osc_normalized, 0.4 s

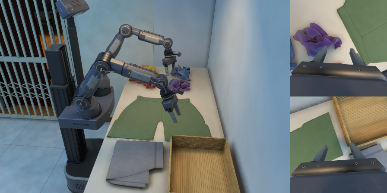R 636 -330 174, 41 -15 -90, -25 -97 4, 70. L 588 227 175, 13 -15 -98, -58 -82 5, 70. Base. Camera 595 -1430 973, -10 85 -52, 99 11 -1

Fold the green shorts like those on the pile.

[0.445, 0.054, -0.301, -0.055, -0.208, -0.108, -0.09, 0.353, -0.274, -0.301, -0.054, -0.087, -0.274, -0.08, 0.000, 0.000, 0.000]
